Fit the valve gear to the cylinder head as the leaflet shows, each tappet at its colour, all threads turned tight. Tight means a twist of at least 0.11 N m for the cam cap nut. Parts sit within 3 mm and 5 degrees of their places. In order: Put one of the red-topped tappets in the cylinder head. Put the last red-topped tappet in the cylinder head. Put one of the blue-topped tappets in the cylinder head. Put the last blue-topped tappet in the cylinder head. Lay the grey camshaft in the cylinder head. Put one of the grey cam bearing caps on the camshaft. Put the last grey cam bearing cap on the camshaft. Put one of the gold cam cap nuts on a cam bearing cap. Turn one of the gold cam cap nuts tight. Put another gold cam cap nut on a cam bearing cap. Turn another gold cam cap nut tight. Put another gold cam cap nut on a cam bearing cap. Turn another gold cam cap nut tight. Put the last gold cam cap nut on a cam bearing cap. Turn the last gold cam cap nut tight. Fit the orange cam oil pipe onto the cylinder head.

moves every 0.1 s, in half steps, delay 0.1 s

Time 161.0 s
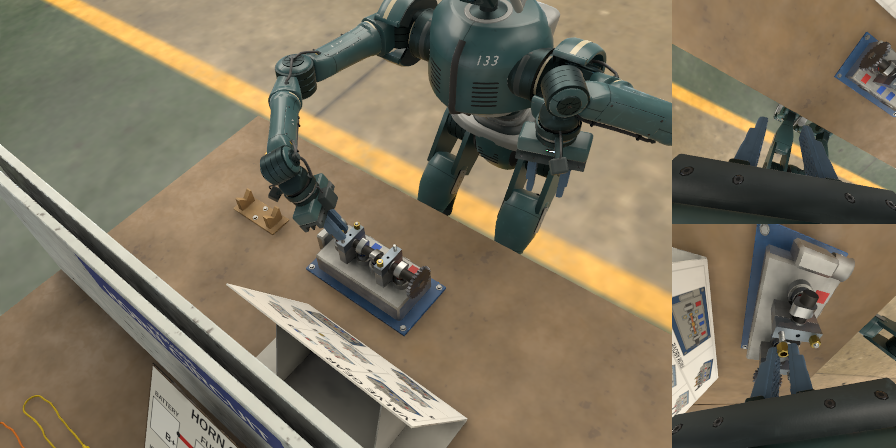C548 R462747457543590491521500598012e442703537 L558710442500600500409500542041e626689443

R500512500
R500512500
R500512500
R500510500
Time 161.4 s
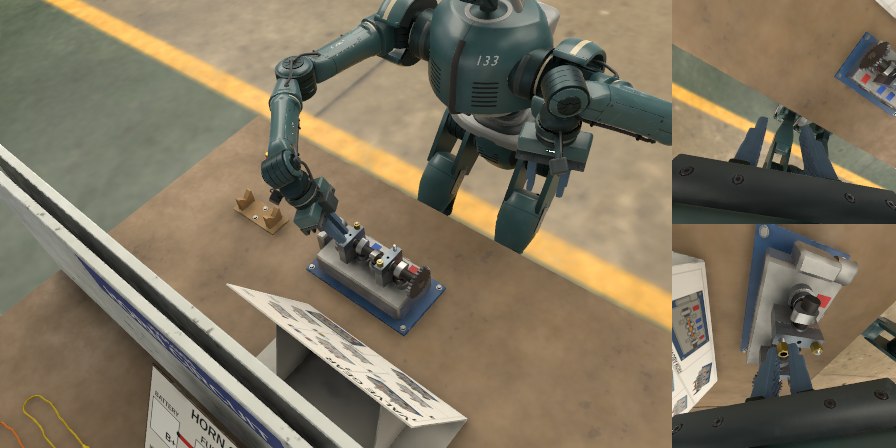C548 R461750457543590491521500598012e442704537 L558710442500600500409500542041e626689443

R500510500
R500510500
R500500500
hold
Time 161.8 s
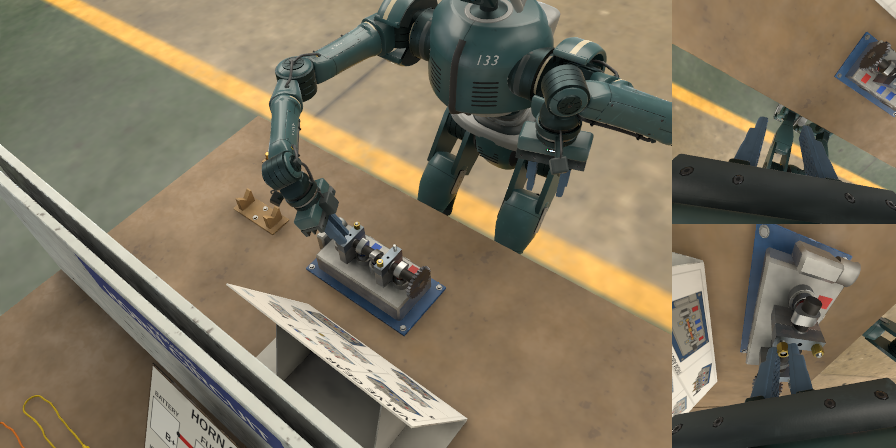C548 R462751457543590491521500598012e441705537 L558709442500600500409500542041e626689443

hold
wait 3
R500500500500500500512
hold
hold
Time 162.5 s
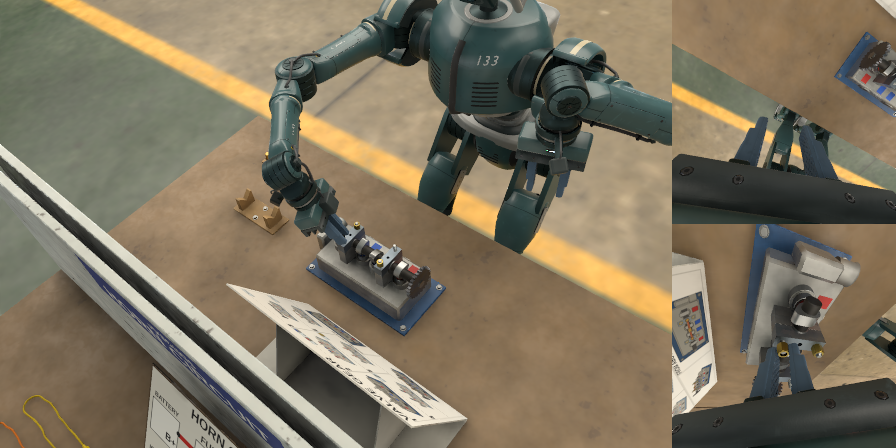C548 R462751457543590491521500598018e441705537 L558710442500600500409500542041e626689443

hold
hold
R498502501503500510500
R497502500505500521500
R499502498506500528500
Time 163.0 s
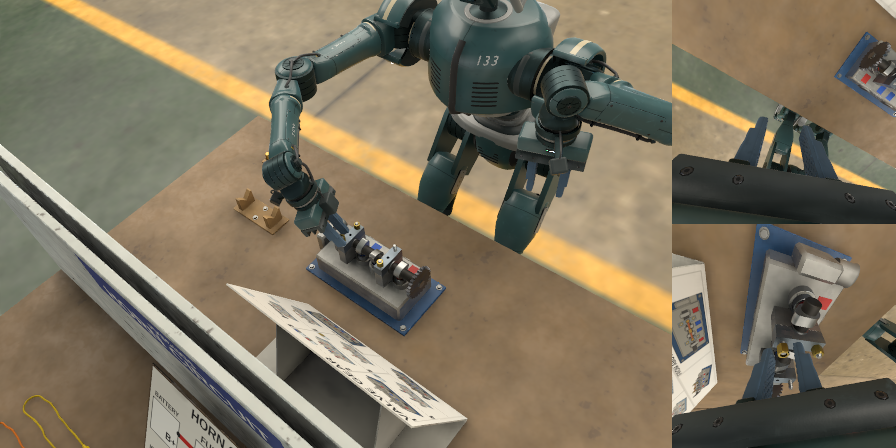C548 R461751458540591492521500598024e442704537 L558710442500600500409500542041e626689443

R498504501505500531500
R498502501505500531500
R497502500507500530500
R497502500507500530500
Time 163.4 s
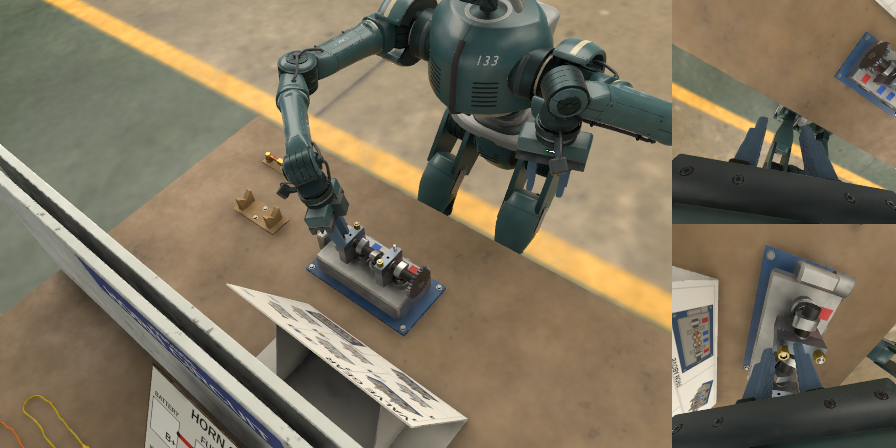C548 R461751458520598495521500598024e444699535 L558710442500600500409500542041e626689443

R498502501507496530500
R498500501503468520500
R498500501500432507500
R498500501500412500500
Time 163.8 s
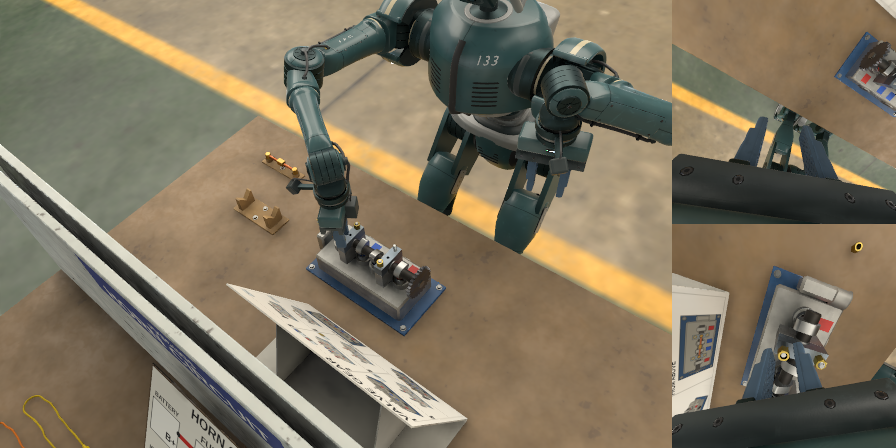C548 R461752458500600500511500599024e448695532 L558710442500600500409500542041e626689443

R500500500500408500500
R500500500500408500500
R502500499500410500500
R500500500499438498500
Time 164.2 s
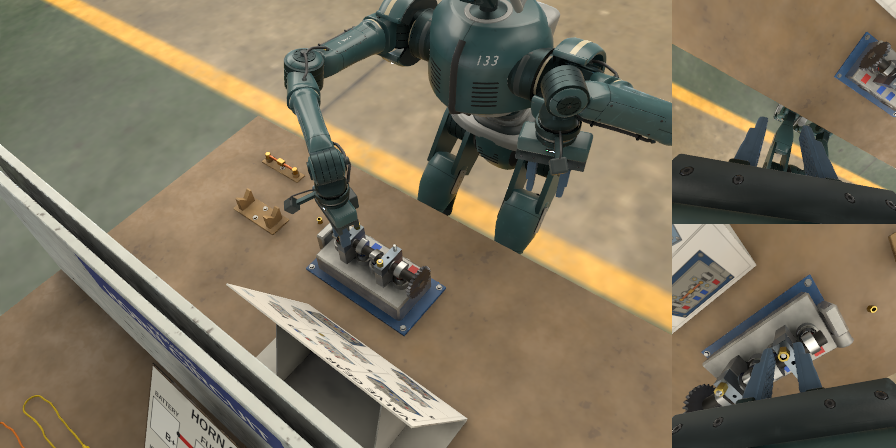C548 R460751458500600500447500585024e448696531 L558710442500600500409500542041e626689443

R500500500500474500500
hold
R500500500500500500476
hold
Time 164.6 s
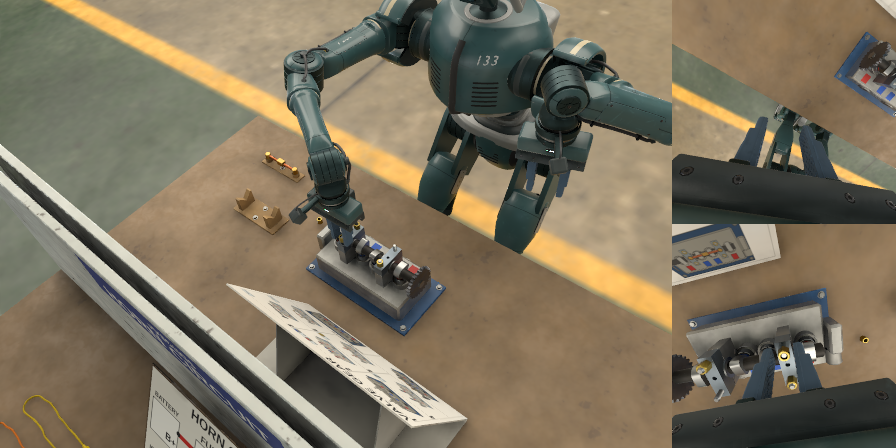C548 R461752458500600500425500566024e448697531 L558710442500600500409500542041e626689443

hold
hold
hold
hold
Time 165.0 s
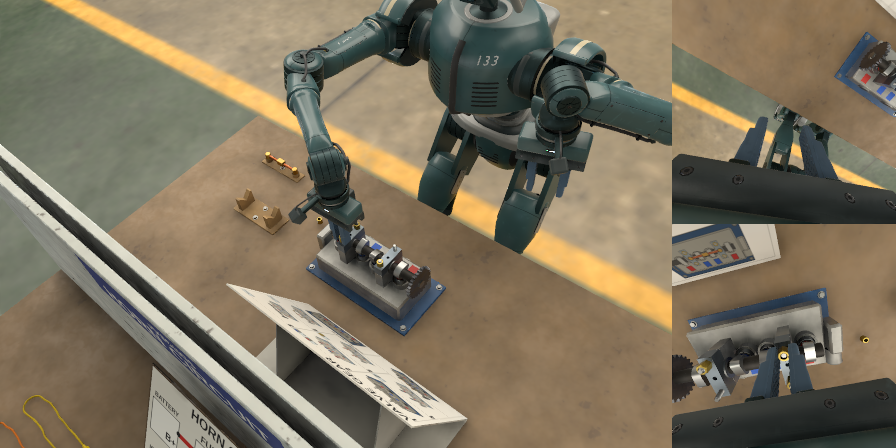C548 R460751458500600500425500566012e447697532 L558710442500600500409500542041e626689443

R500500500500546500500
R500500500500592500500
R500500500500608500500e501488502
R500500500500608500500
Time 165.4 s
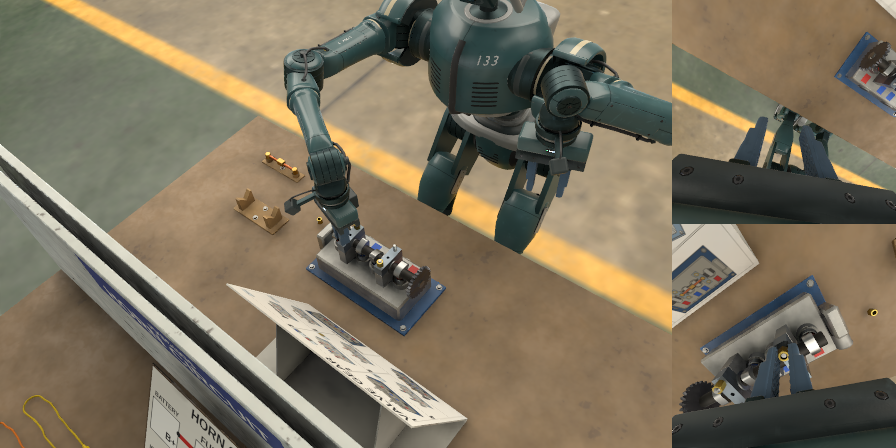C548 R460751458500600500460500592012e447697532 L558710442500600500409500542041e626689443

R500500500502610499500
R500500500502610499500
R500500500500608500500
R500500500500610500500
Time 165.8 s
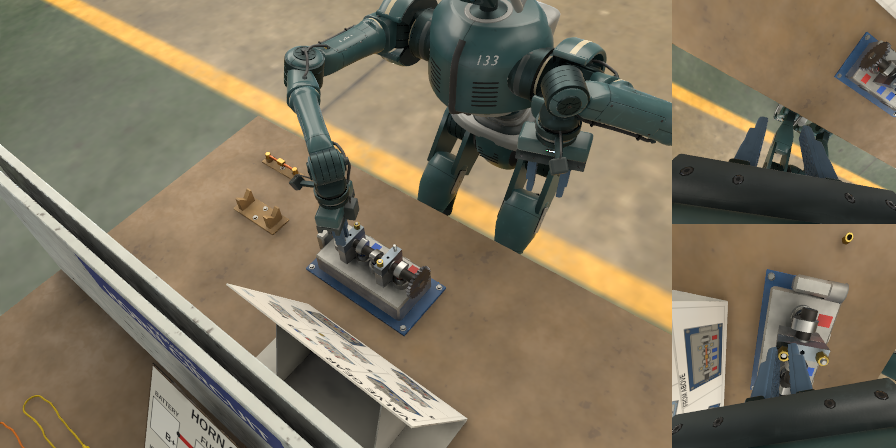C548 R460752458500600500539500592012e448695532 L558710442500600500409500542041e626689443

R500500500502610499500
R500500500502608499500e504488499
R500500500500608500500
R500500500501610502500
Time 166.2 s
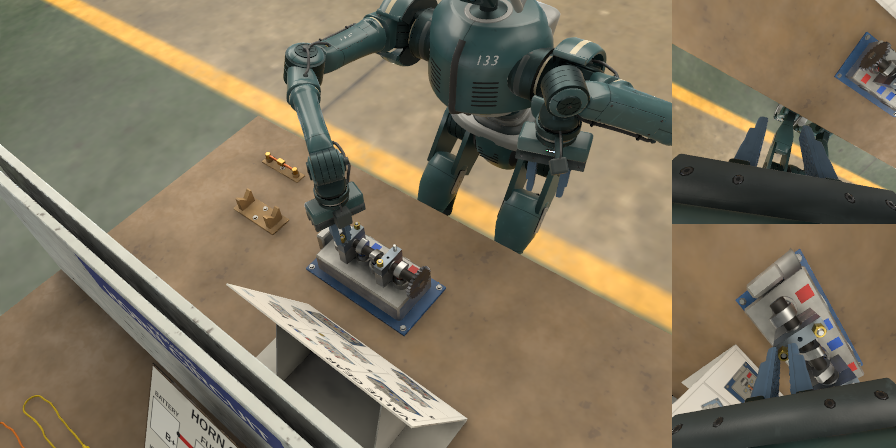C548 R460752458500600500594500535012e448693532 L558710442500600500409500542041e626689443

R500500500502608499500
R500500500502610499500
R500500500500610500500
R500500500500608500500
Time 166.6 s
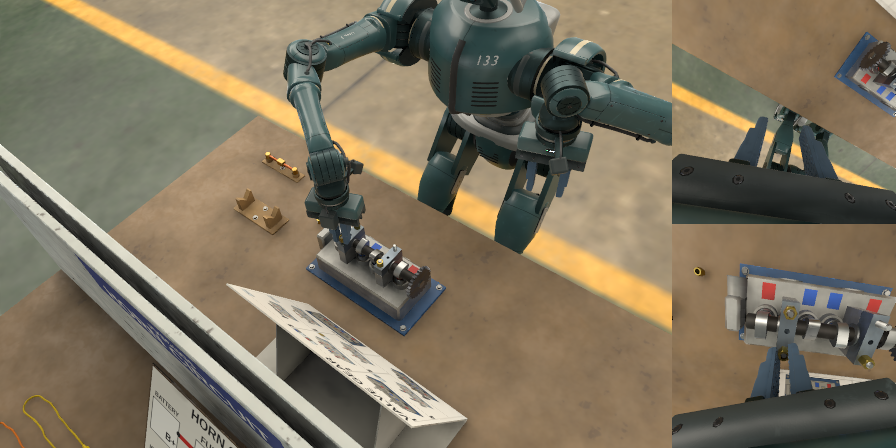C548 R460752458500600500589500455012e449691531 L558710442500600500409500542041e626689443

R500502500502608499500e507484500
R500502500502610499500
R500502500503610500500
R500502500500610500500
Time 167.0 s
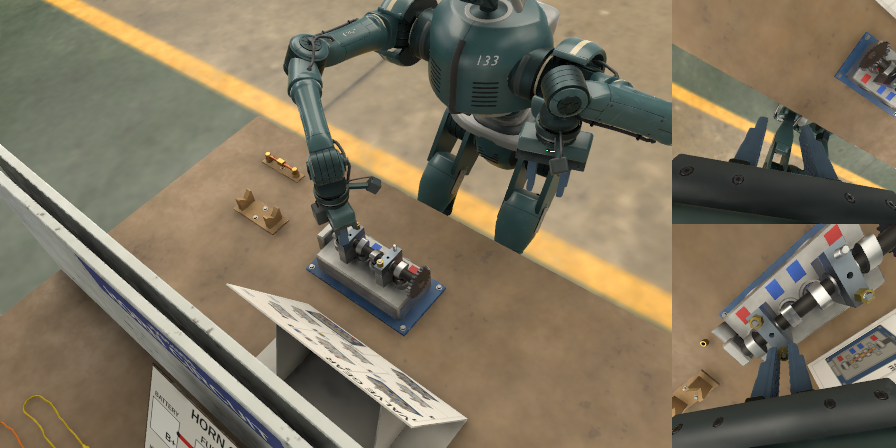C548 R460752458500600500529500404012e450688531 L558710442500600500409500542041e626689443

R500502500500610500500
R500502500502608499500
R500502500502608499500
R500502500502602499510
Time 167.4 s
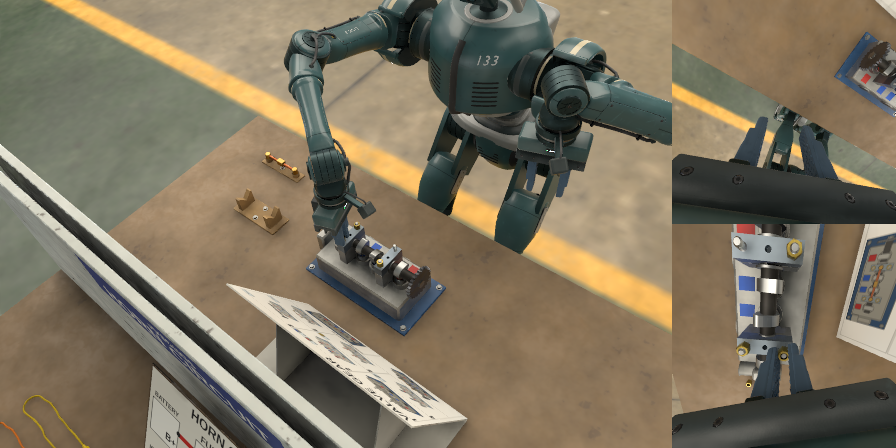C548 R460752458500600500451500413012e451685531 L558710442500600500409500542041e626689443

R500502500500566500500
hold
hold
R500498500502492499500
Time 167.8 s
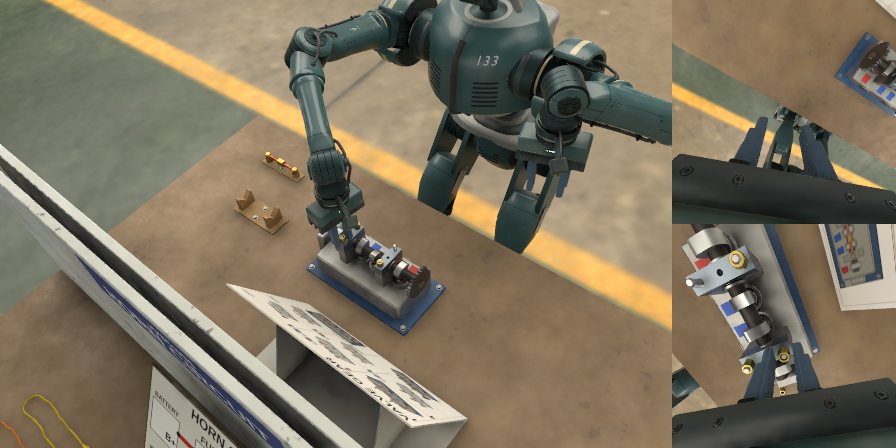C548 R460752458500600500421500439022e452684531 L558710442500600500409500542041e626689443

R500500500500456500500
R502500499500414500500
R500500500500396500500
R500500500500394500500
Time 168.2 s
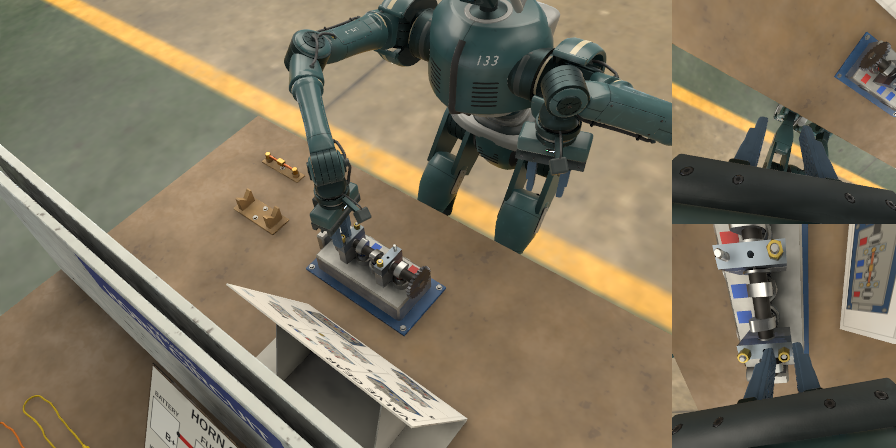C548 R460752458500600500453500412022e452685531 L558710442500600500409500542041e626689443

R500500500498392501500
R500500500498392501500
R500500500500392500500
R500500500500392500500
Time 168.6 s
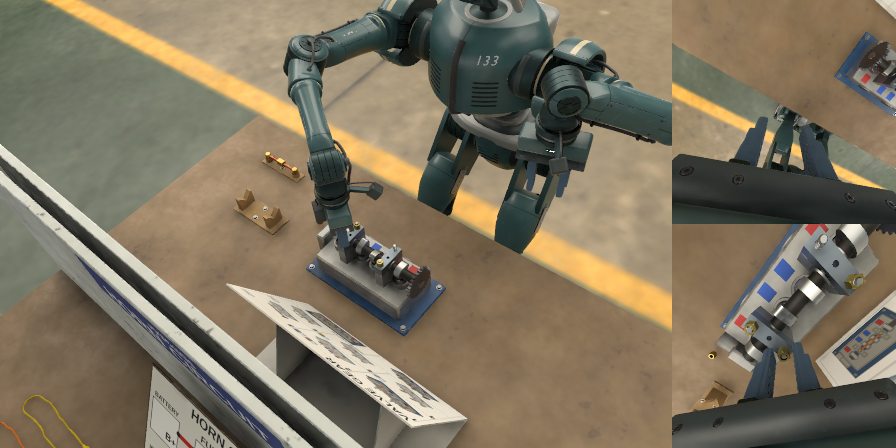C548 R460752458500600500531500405022e450688531 L558710442500600500409500542041e626689443

R498500501500392500500e498502501
R500500500500392500500
R500500500500392500500
R500500500499392498500
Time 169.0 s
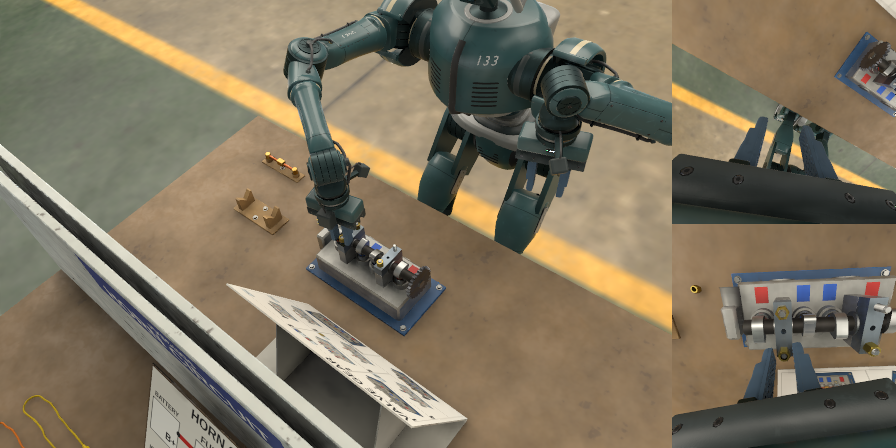C548 R460752458500600500590500457022e450690531 L558710442500600500409500542041e626689443

R500500500499394498500
R500500500500392500500
R500500500498392501500
R500500500498392501500
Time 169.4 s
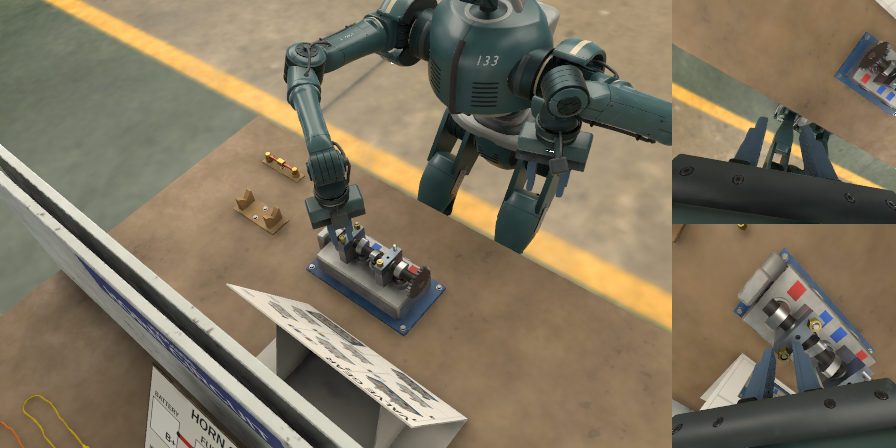C548 R460752458500600500593500536022e449692531 L558710442500600500409500542041e626689443

R500500500500394500500
R500500500500392500500
R502500499500392500500
R500500500500392500500
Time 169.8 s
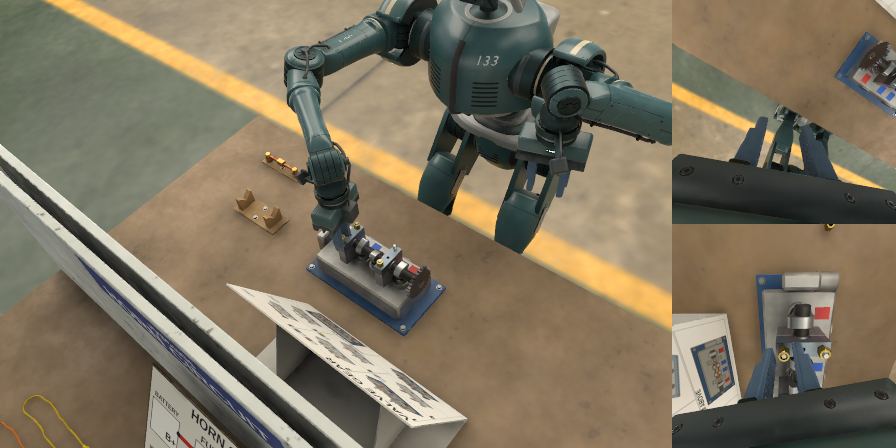C548 R460752458500600500539500592022e448695532 L558710442500600500409500542041e626689443

R500500500500392500500
R500500500500392500500
R500500500500392500500
R500500500500392500500e500500500
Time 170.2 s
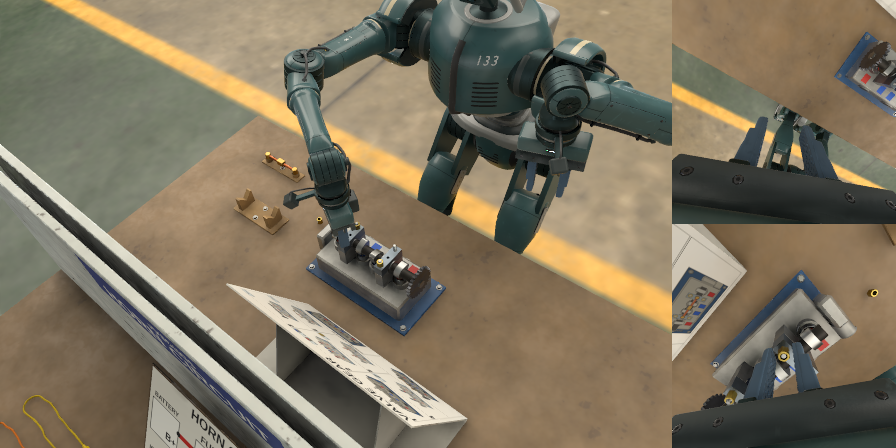C548 R460752458500600500461500592022e448696531 L558710442500600500409500542041e626689443

R498500501500392500500
R500500500500400500500
R500500500500436500500
hold
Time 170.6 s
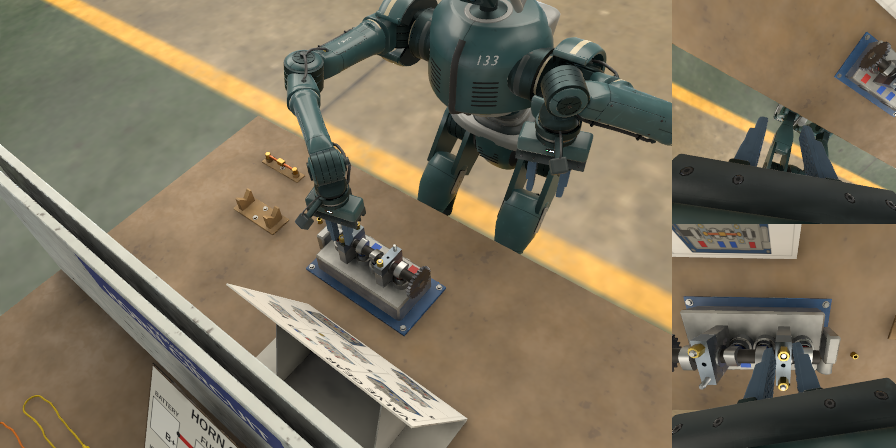C548 R460752458500600500409500541022e447697531 L558710442500600500409500542041e626689443

R500500500
R500500500500500500478
hold
hold
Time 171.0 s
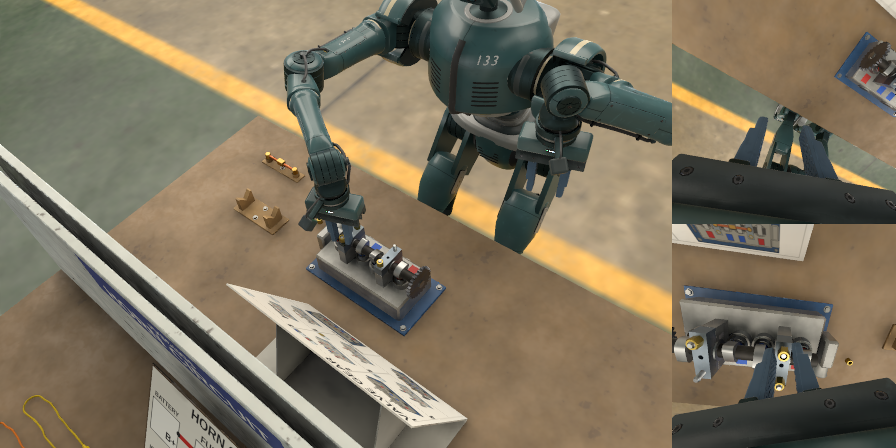C548 R460752458500600500407500537016e447697531 L558710442500600500409500542041e626689443

hold
hold
hold
R500500500500546500500
R500500500500590500500
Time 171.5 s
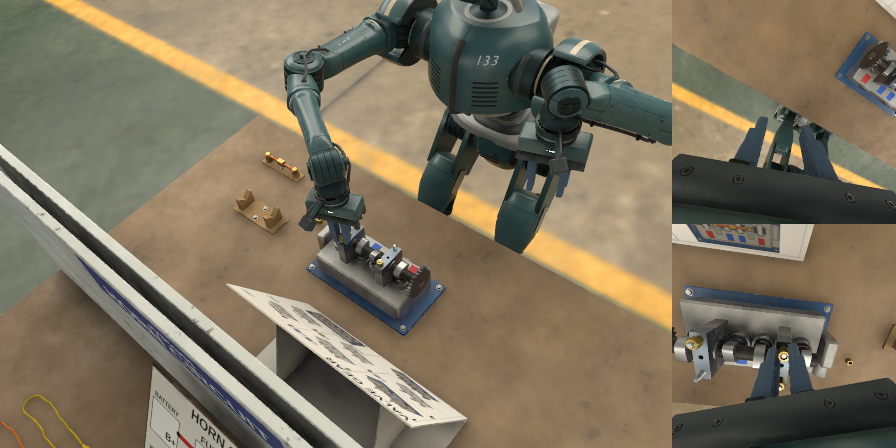C548 R460752458500600500409500541012e448697531 L558710442500600500409500542041e626689443

R500500500500606500500
R500500500500608500500
R500500500500608500500
R500500500500608500500e503486500
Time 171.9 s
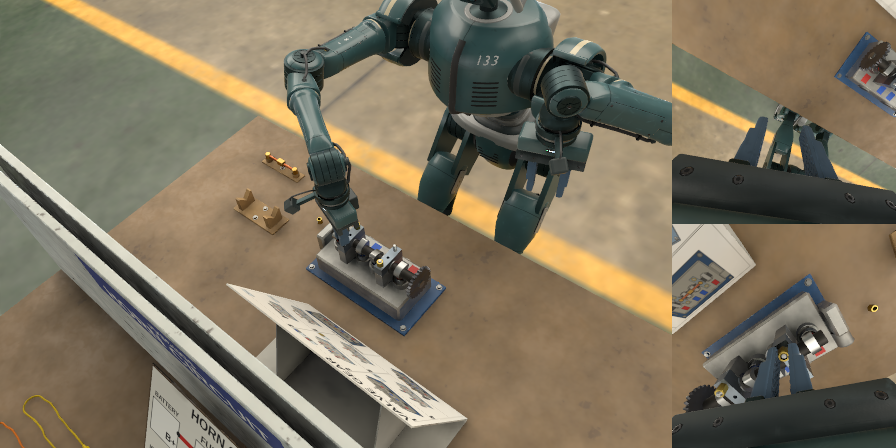C548 R460752458500600500465500594012e448696531 L558710442500600500409500542041e626689443

R500500500500608500500
R500502500500608500500
R500502500500608500500
R500502500500608500500
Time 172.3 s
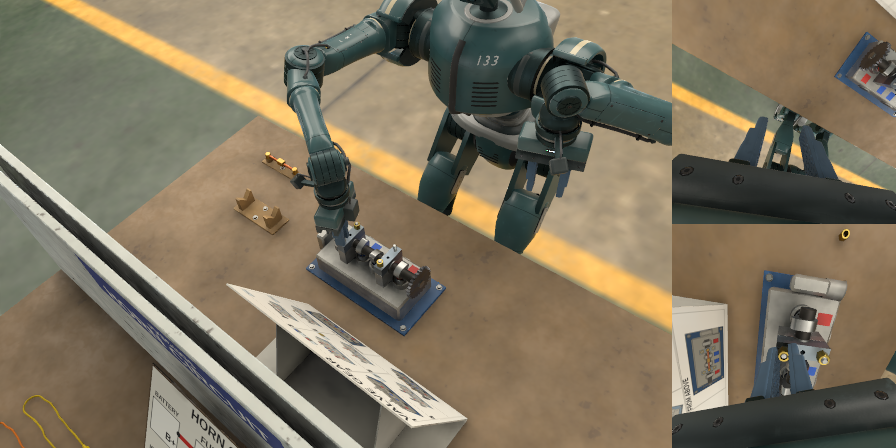C548 R460752458500600500543500590012e448694532 L558710442500600500409500542041e626689443

R500502500500608500500
R500502500500608500500
R500502500502608499500
R500502500502608499500
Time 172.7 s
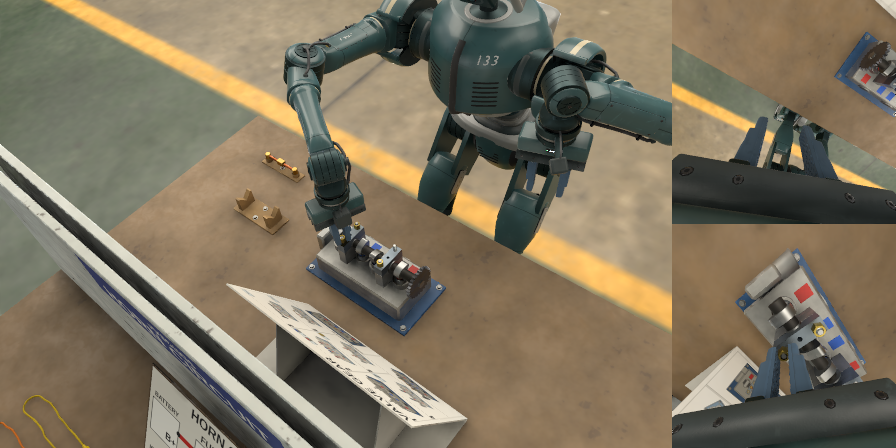C548 R460752458500600500595500532012e448693532 L558710442500600500409500542041e626689443

R500502500500608500500
R500502500500608500500
R500502500502608499500e506486498
R500502500502606499500
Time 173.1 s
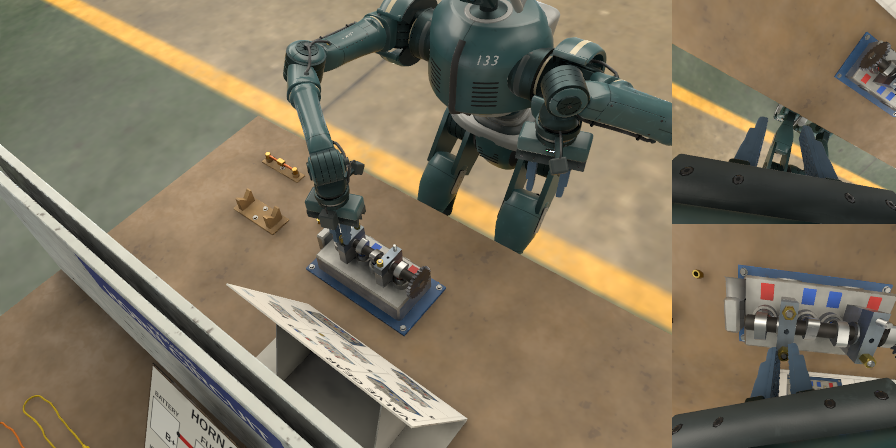C548 R460752458500600500588500453012e449691532 L558710442500600500409500542041e626689443

R500502500500608500500
R500502500501610502500
R500502500502608499500
R500502500502608499500
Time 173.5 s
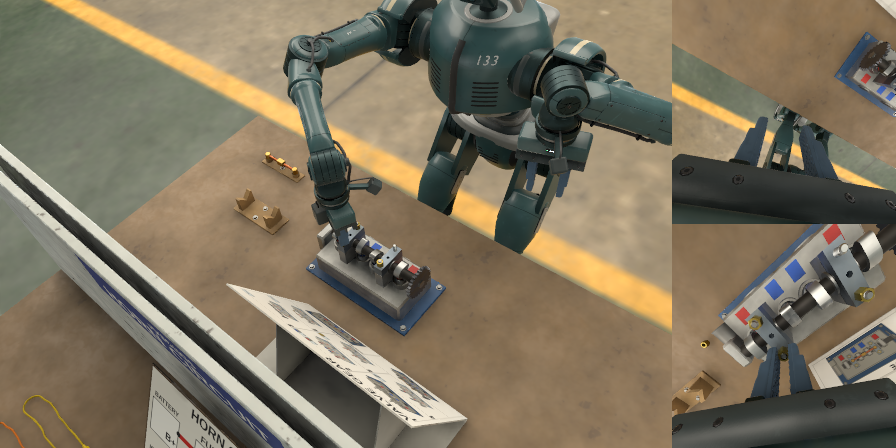C548 R460752458500600500528500404012e450688531 L558710442500600500409500542041e626689443

R500502500500608500500
R500502500500608500500
R500502500502608499500
R500502500502602499510e510484497
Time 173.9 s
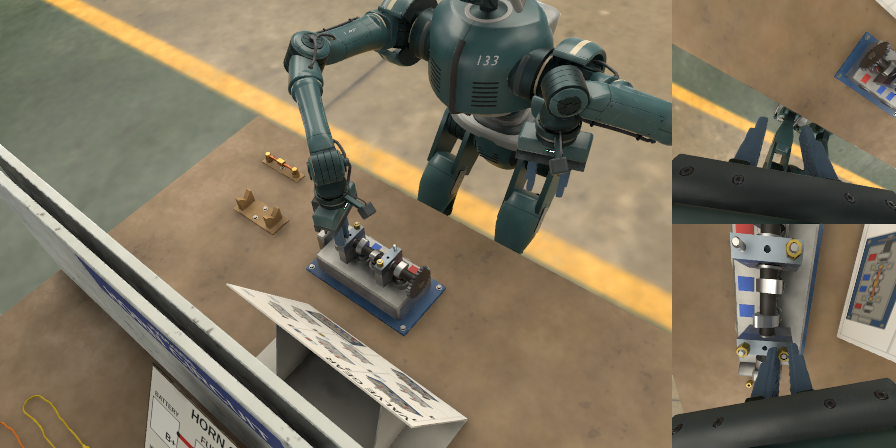C548 R460752458500600500450500413012e451686531 L558710442500600500409500542041e626689443

R500502500500564500500
hold
hold
R500498500502492499500
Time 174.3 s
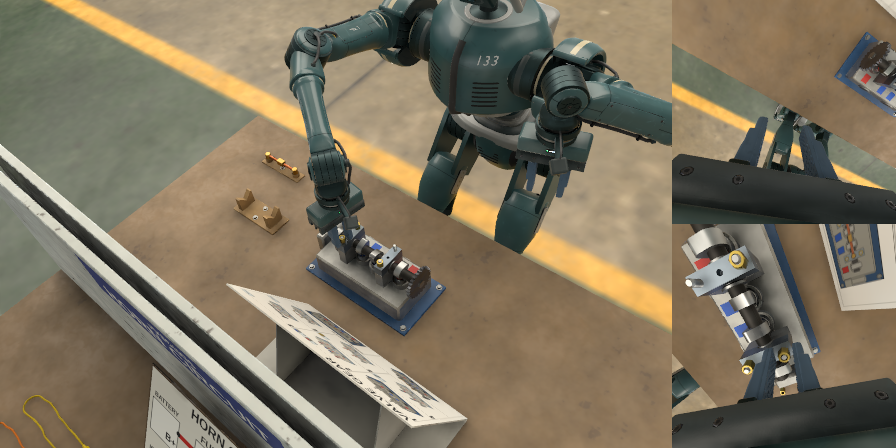C548 R460752458500600500421500439022e452684531 L558710442500600500409500542041e626689443

R500500500500456500500
R500500500500414500500
R500500500500396500500
R500500500500394500500
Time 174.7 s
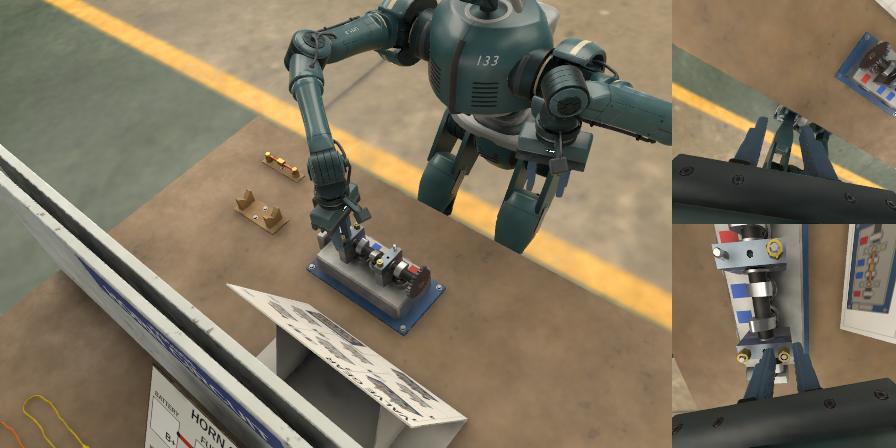C548 R460752458500600500453500412022e452685531 L558710442500600500409500542041e626689443

R500500500498392501500
R500500500500392500500
R500500500500392500500
R500500500500390500500
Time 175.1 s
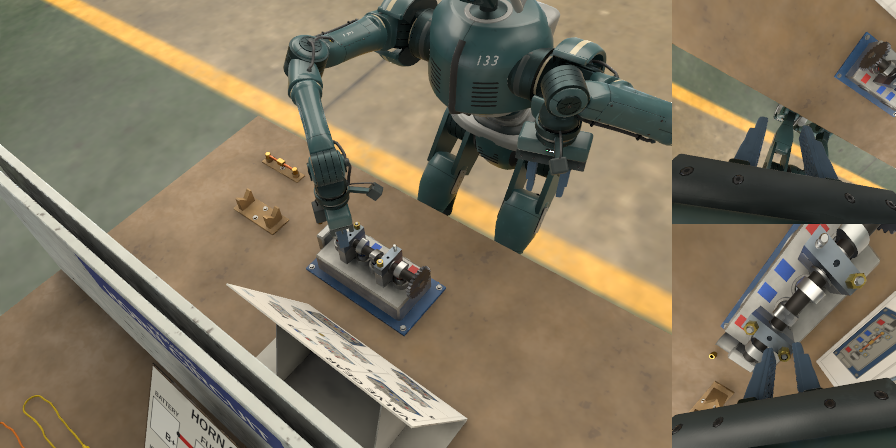C548 R460752458500600501531501405022e450688531 L558710442500600500409500542041e626689443

R500500500500392500500
R500500500499394498500
R500500500499392498500
R500500500498392501500
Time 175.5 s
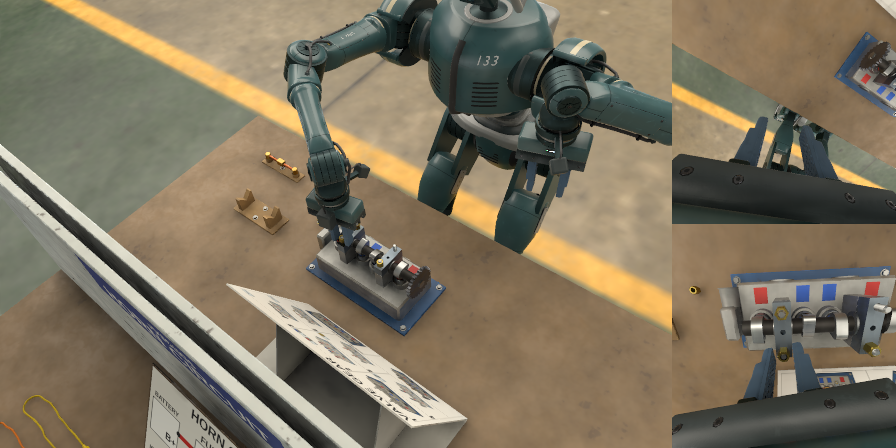C548 R460752458500600500590500457022e449691531 L558710442500600500409500542041e626689443

R500502500498392501500e498502501
R500500500500392500500
R500500500500392500500
R500500500500390500500
